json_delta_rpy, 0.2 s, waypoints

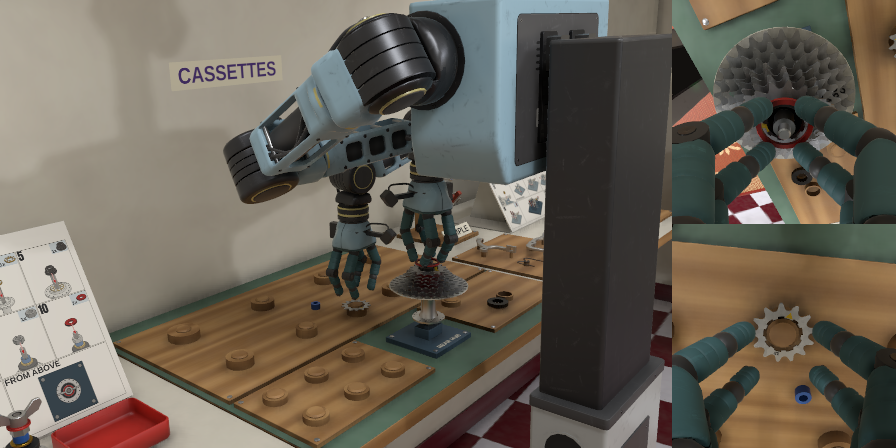R 405 -58 58, 0 0 -100, -10 99 0, 38, tips 18 -27 131, 19 27 131, -19 27 131, -19 -27 131. L 234 -58 154, 0 0 -100, 94 -33 0, 14, tips 20 15 130, 19 -15 131, -19 -14 131, -19 15 131. Base. Camera -427 887 530, 66 -71 -27, -74 -67 -4

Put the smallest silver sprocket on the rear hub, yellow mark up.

{"right": {"position": {"x": -0.1, "y": -0.8, "z": -13.6}, "thumb": {"thumb_x": 0.0, "thumb_y": 0.2, "thumb_z": 0.2}, "index": {"index_x": 0.0, "index_y": 0.0, "index_z": 0.3}, "middle": {"middle_x": 0.0, "middle_y": -0.1, "middle_z": 0.1}, "ring": {"ring_x": 0.0, "ring_y": -0.4, "ring_z": 0.1}}, "left": {"position": {"x": -0.2, "y": -1.1, "z": -3.2}, "rotation": {"roll": 0.0, "pitch": -0.1, "yaw": -0.1}, "grip": 0.00, "thumb": {"thumb_x": -0.8, "thumb_y": -7.7, "thumb_z": -3.1}, "index": {"index_x": 0.0, "index_y": 13.6, "index_z": -5.8}, "middle": {"middle_x": 0.0, "middle_y": 13.2, "middle_z": -5.6}, "ring": {"ring_x": 0.0, "ring_y": -12.5, "ring_z": -5.6}}, "base": {"forward": -0.1, "left": 0.0, "turn_left": 0.0}}
